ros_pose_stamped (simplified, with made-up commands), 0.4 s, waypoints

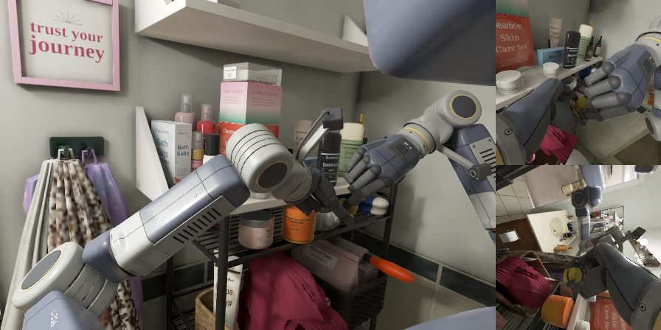R 433 -112 1529, 39 47 -79, -69 72 9, 14, tips 15 27 124, 15 67 125, 7 45 63, -10 42 56, -22 42 51. L 438 -102 1510, -3 -76 -65, -98 14 -12, 15, tips 14 -27 124, 15 -68 125, 6 -45 62, -10 -43 56, -22 -42 50. Camera -29 164 1681, 96 -19 -19, -18 -98 6
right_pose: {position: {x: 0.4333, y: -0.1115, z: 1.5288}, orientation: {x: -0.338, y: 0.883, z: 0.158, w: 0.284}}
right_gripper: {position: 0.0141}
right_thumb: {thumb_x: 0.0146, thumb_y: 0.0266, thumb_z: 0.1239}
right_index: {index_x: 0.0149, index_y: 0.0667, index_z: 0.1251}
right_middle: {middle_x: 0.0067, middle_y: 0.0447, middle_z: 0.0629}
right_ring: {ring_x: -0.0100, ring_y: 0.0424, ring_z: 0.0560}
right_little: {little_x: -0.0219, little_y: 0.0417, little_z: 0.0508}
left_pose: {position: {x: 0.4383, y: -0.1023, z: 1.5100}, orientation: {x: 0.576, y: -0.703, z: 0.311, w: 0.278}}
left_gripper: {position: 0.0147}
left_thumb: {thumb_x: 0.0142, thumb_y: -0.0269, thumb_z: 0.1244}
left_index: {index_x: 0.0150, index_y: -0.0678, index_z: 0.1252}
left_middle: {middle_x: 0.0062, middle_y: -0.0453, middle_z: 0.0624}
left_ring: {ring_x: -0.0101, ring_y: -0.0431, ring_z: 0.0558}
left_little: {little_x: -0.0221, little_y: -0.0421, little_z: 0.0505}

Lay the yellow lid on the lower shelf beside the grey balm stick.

right_pose: {position: {x: 0.4333, y: -0.1118, z: 1.5328}, orientation: {x: -0.434, y: 0.839, z: 0.162, w: 0.285}}
right_gripper: {position: 0.0000}
right_thumb: {thumb_x: 0.0173, thumb_y: 0.0447, thumb_z: 0.1189}
right_index: {index_x: 0.0179, index_y: 0.0496, index_z: 0.1201}
right_middle: {middle_x: 0.0067, middle_y: 0.0445, middle_z: 0.0626}
right_ring: {ring_x: -0.0100, ring_y: 0.0434, ring_z: 0.0560}
right_little: {little_x: -0.0215, little_y: 0.0417, little_z: 0.0506}
left_pose: {position: {x: 0.4378, y: -0.1024, z: 1.5103}, orientation: {x: 0.576, y: -0.703, z: 0.311, w: 0.278}}
left_gripper: {position: 0.0005}
left_thumb: {thumb_x: 0.0152, thumb_y: -0.0457, thumb_z: 0.1186}
left_index: {index_x: 0.0174, index_y: -0.0505, index_z: 0.1200}
left_middle: {middle_x: 0.0062, middle_y: -0.0452, middle_z: 0.0624}
left_ring: {ring_x: -0.0102, ring_y: -0.0433, ring_z: 0.0557}
left_little: {little_x: -0.0217, little_y: -0.0421, little_z: 0.0504}
